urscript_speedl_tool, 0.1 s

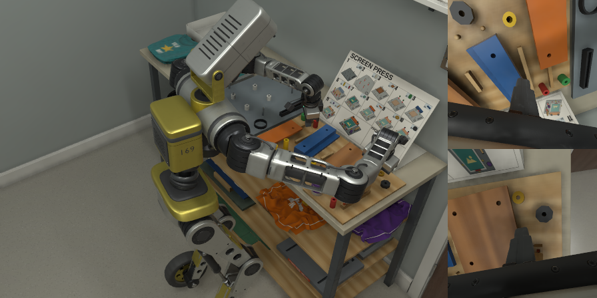R 520 1176 1202, 9 95 29, 67 16 -72, 0. L 312 1140 1428, 6 97 22, -9 -21 97, 0. Base. Camera 2051, 0 66 75, 100 1 0

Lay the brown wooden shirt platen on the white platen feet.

speedl(in_tool([0.000, 0.000, 0.000, 0.00, 0.00, 0.00]), a=5) # right
rq_move(255) # right
speedl(in_tool([-0.117, -0.195, -0.030, -0.13, -0.07, -1.14]), a=5) # left
rq_move(255) # left
set_base([0.000, 0.000, 0.00])
